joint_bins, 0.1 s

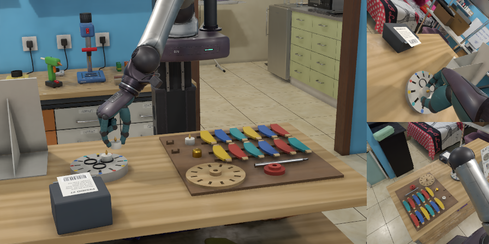R joints 8 64 -22 74 -25 24 77, 629 -303 89, -1 0 -100, 35 -94 0, 13, tips 15 28 124, 15 67 125, 7 45 63, -10 42 56, -22 42 51. Torso joints 829. Base. Camera 1966 -395 561, -93 20 -30, 21 98 -3

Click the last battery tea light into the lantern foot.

132 132 130 121 129 130 125 0 128 128 128 128 128 128 128 128 128 128 128 128 128 128 128 128 128 128 128
